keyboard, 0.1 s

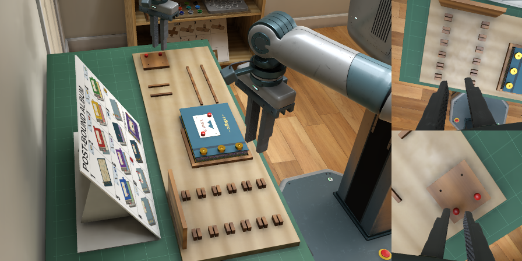R -101 853 1414, 0 100 0, -85 0 52, 24. L 150 679 739, 0 100 0, -54 0 84, 29. Base. Camera 924, 2 66 75, 100 -3 0

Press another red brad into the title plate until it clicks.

R> f3
